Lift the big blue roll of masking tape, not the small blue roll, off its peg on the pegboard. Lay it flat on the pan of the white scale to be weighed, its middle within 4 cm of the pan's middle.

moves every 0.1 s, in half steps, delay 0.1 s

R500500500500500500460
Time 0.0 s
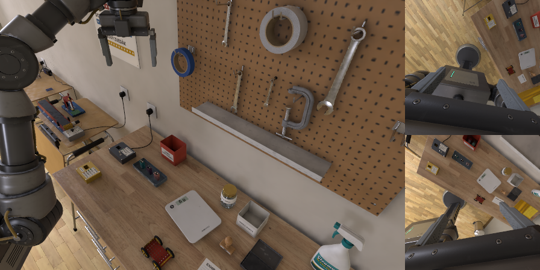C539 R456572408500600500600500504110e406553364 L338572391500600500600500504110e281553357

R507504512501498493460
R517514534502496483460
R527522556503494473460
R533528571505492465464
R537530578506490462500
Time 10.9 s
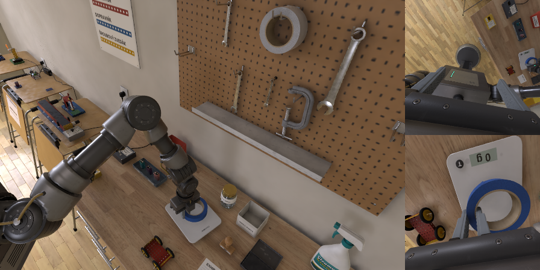C539 R492726388499600500579501561015e459602394 L339572391500600500600500504110e281553357

hold
hold
hold
R501500502
R501500502
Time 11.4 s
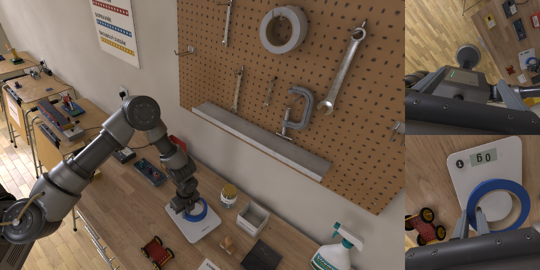C539 R492726388500600500579500561015e459602394 L339572391500600500600500504110e281553357

hold
hold
hold
R503522498
R505542497
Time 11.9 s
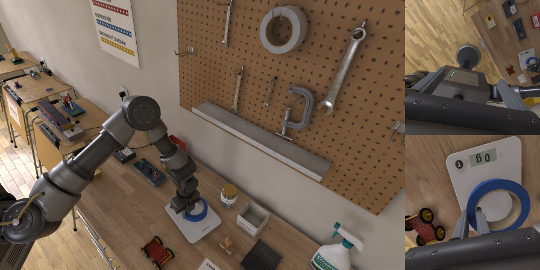C539 R492726388500600500579500561015e459602395 L338572391500600500600500504110e281553357

R504550495
R503542498e521534497
R502532499
R500520500
R497512499
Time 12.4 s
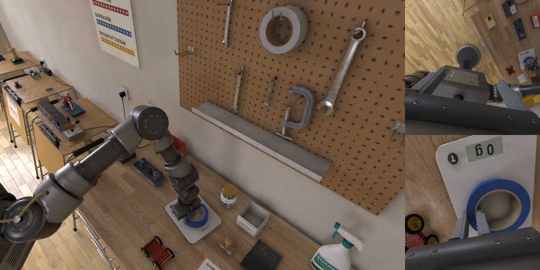C539 R494737388500600500579500561015e464611395 L339572391500600500600500504110e281554357

R497506499
hold
hold
hold
R500504500500500500535
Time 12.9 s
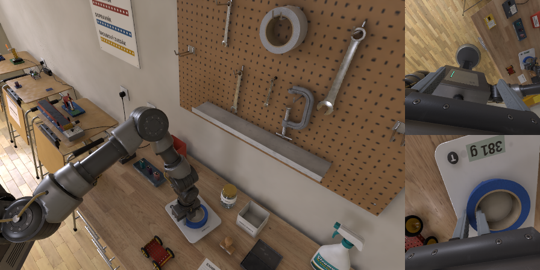C539 R493738387500600500579500561015e464612395 L338572391500600500600500504110e281553357

hold
hold
hold
hold
R500498500
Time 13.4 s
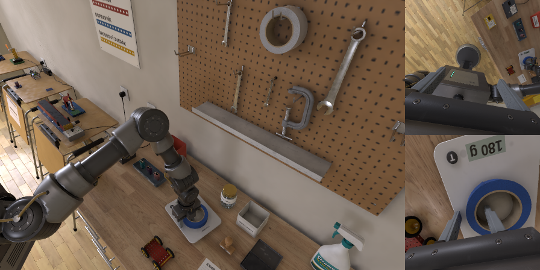C539 R493739388500600500579500561050e465613395 L339572391500600500600500504110e281554357

R500490500
R500476500
R498454501
R500426500
R499408498
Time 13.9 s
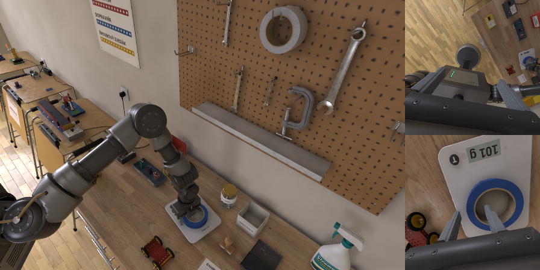C539 R493732388500600500579500561050e463609395 L339572391500600500600500504110e281554357

R499400498
R497410499
R500428500
R500456500
R502482499
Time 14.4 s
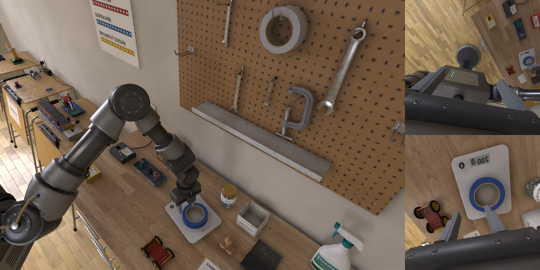C539 R493711387500600500580500561050e454592391 L338572391500600500600500504110e281554357

hold
hold
hold
hold
hold
hold
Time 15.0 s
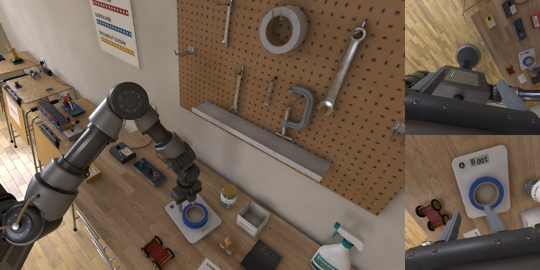C539 R493710387500600500580500561050e453590391 L338572391500600500600500504110e281554357

R498498501
hold
hold
R499500498
hold
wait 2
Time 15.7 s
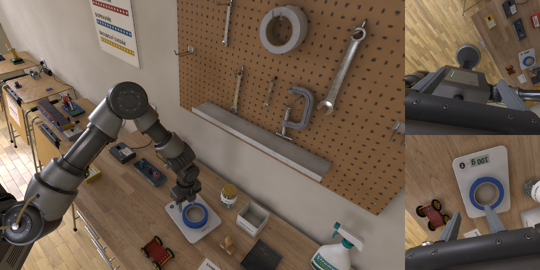C539 R493709387500600500580500561050e453590391 L338572391500600500600500504110e281554357

hold
hold
hold
hold
hold
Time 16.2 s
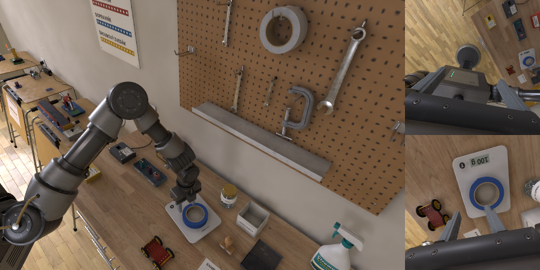C539 R493710387500600500580500561050e453590391 L338572391500600500600500504110e281554357

hold
hold
hold
hold
hold
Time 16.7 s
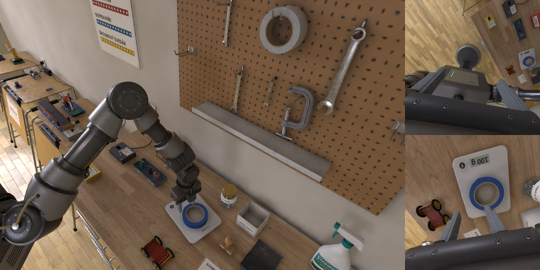C539 R493710387500600500580500561050e453590391 L338572391500600500600500504110e281554357

done
